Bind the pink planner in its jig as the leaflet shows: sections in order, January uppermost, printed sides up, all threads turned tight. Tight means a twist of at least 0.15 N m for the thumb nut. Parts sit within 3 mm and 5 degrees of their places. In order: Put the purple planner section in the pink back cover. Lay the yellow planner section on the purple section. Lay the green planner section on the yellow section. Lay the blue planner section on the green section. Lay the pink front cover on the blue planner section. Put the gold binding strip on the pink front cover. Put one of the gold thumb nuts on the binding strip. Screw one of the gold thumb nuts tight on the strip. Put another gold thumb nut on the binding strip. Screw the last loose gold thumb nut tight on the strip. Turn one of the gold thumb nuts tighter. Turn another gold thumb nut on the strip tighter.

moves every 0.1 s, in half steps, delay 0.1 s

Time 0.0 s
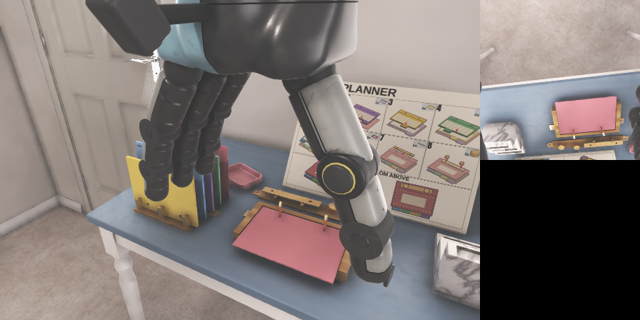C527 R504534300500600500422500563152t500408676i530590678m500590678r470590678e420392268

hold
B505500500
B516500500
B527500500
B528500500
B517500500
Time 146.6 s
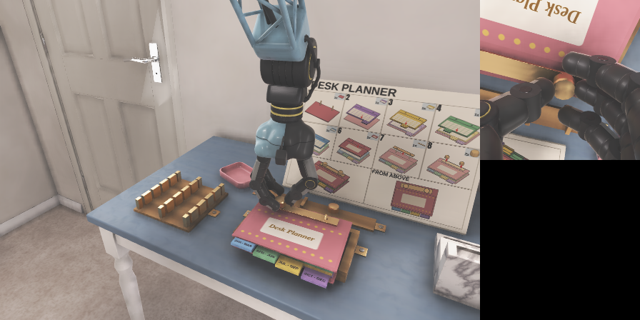C527 R522591386500600500406500533019t500483674i530510674m500524679r470509674e477450308

R497500504500598500500t500509497m500484495r500502501
R497500504500598500500t500508497i500502501m500487496r500502501
R498502502500600500500t500507498m500486496r500503501
R498502502500602500500t500507498i500503501m500487496
R498502502500602500500t500506498m500488496r500502501e479484537
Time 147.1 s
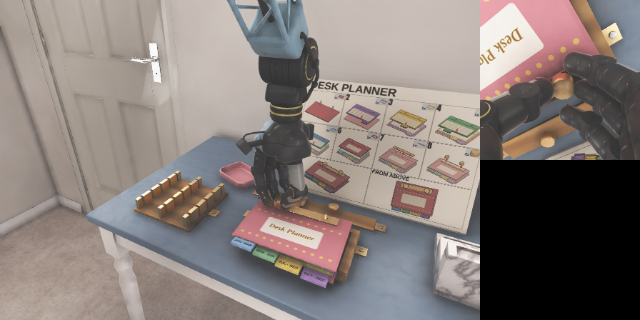C527 R522591386500600500465500594019t500481675i530512675m500524679r470512675e471444318

R498502502500602502500t500506498r500502501
R498502502500602502500t500506498
R498502502500604500500t500505498
R500502502500606500500
R500502500500608500500
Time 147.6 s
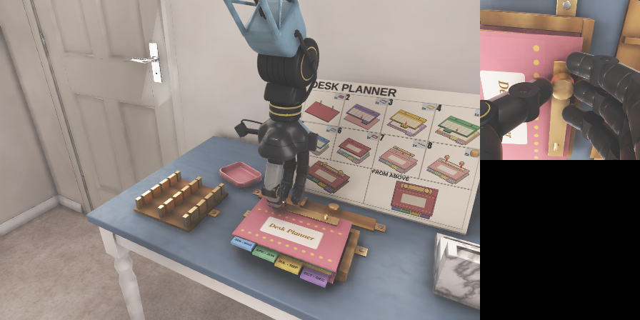C527 R521591387500600500554501584020t500481675i530514676m500524679r470514676e465439328

R500502500500608500500
R500502500500608500500t500507498m500488496
R500502500498610500500t500508497r500499499
R500502500498612500500i500499500m500487496e471498546
R500502500498612500500r500499500
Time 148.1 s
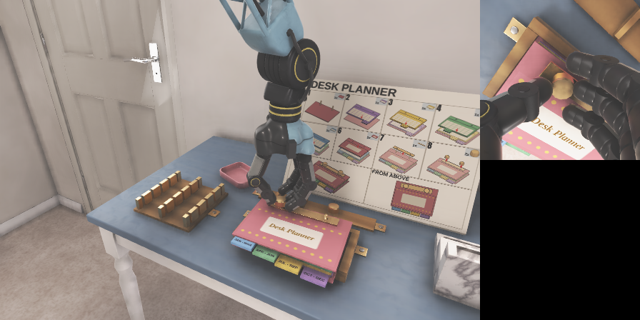C527 R521591387499600500600501503020t500480675i530514676m500523679r470514676e458437341

R500502498500612500500
R500502500500612500500t500509497
R500502500498610500500
R500502500498608500500t500508498
R500502500498606500500
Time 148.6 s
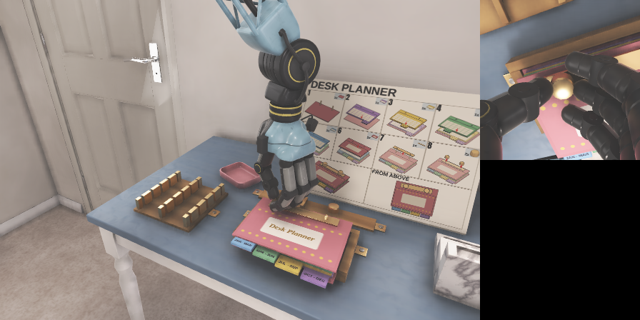C527 R521591387499600500556501417019t500481675i530513676m500523679r470513676e450437352

R498502500498606500500
R498504498498606500500t500506498i500501500r500501500
R498504500500606500500t500505498m500489496e472514540
R498504498500606500500t500504499i500502501m500490497
R498504500498606502500m500488497
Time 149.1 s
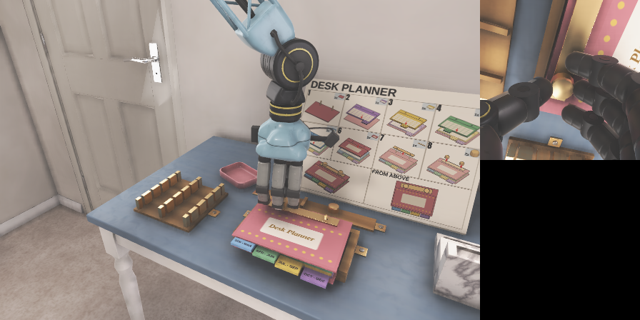C527 R522590387500600500474500403019t500481675i530513676m500523679r470513676e442440363

R498504500498598502500t500506498m500488496
R498504500498564500500i500499500
R498504500500526500500i500499500
hold
hold
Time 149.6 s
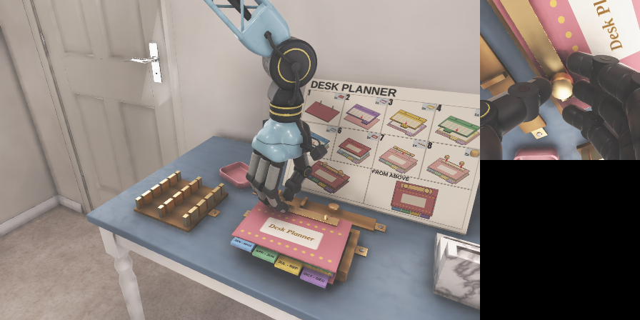C527 R522590387500600500414500449019t500480675i530514677m500523679r470514676e437444371

Rt500503499m500494498
Rt500501500m500499500
R498504500500494502500t500499500i500501500m500501500
R498504500500486502500r500501500
R498504500500466500500t500499500i500502500m500501500r500502500
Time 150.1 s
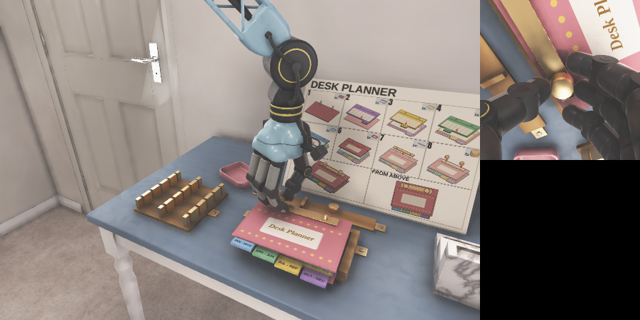C527 R522590387500600500415500447022t500479675i530514677m500524679r470514676e437444371

R498502502500442500500t500499500i500502500r500503500
R496500501500418500500t500495500i500505500m500504500r500505500
R498500500500402500500t500490500i500511501m500507499r500511501e530482459
R500498500500394500500t500488500i500512501r500512501
R500498500500392500500t500493500i500510501m500503499r500510501
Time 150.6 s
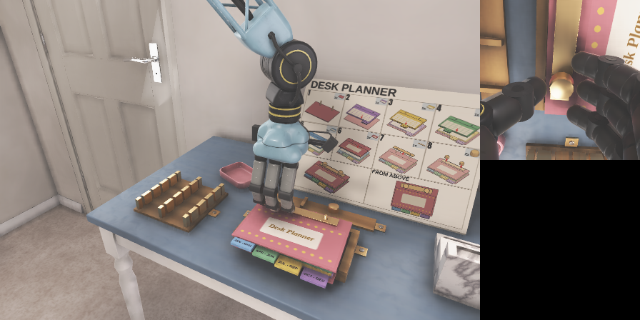C527 R521591387500600500455500411030t500474676i530519677m500528679r470519676e441441365

R498500500500394500500
R498500500502394500500m500499500
R500498500502394500500t500501500m500499500r500501501
R500498498500392500500
R500500500500390500500e534494449
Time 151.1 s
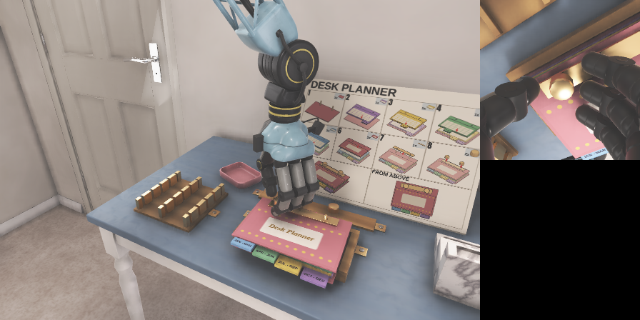C527 R521591387500600500556500417039t500468676i530529678m500530678r470529678e449438354

R498500500500390500500
R501498496502390500500
R498498498502388500500
R500500498500388500500
R500500498500390500500
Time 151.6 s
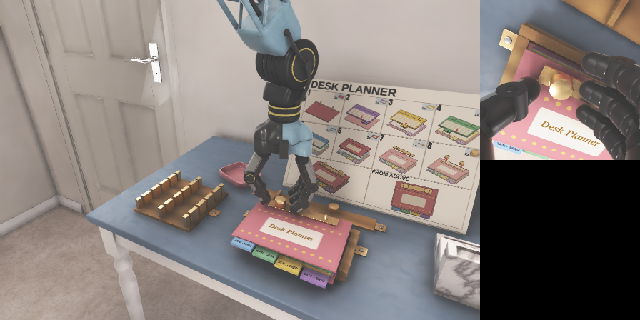C527 R521591387500600500600500502039t500468676i530529678m500530678r470529678e457437342

R500500500500390502500
R500500498500392502500
R502500498500394500500e532512449
R502500500500394500500
R502498498500394500500
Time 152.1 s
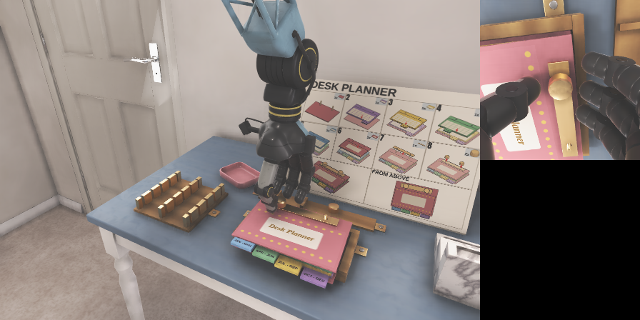C527 R521591387500600499562500578039t500468676i530529678m500530678r470529678e464439330

R500500500502396500500
R500500500502398500500
R502500498500400500500
R502500500500400500500
R500500500500398500500e526526456
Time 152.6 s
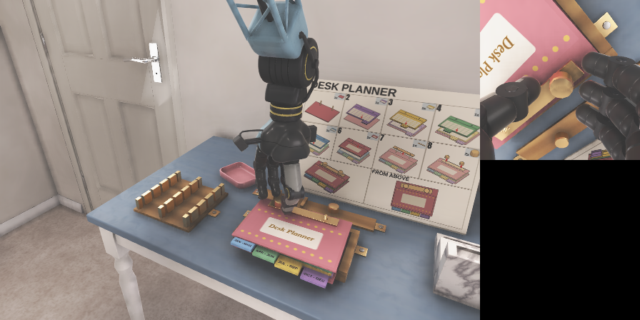C527 R522591387500600500474500597039t500468676i530529678m500530678r470529678e471443319

R500500500500400500500
R502500500500402500500
R500500502500404500500e524534456
R500500500500406500500
R500500498500408500500
